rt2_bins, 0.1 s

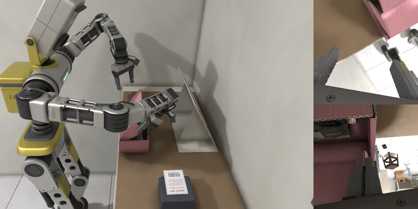R 427 -101 131, -60 -1 -80, 13 -99 -8, 2. L 361 153 228, 13 1 -99, -70 -70 -9, 80. Base. Camera 391 -981 808, 10 85 -52, 99 -9 6

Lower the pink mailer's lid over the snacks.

0 128 128 128 128 128 128 252 123 114 130 132 114 109 69 128 128 128
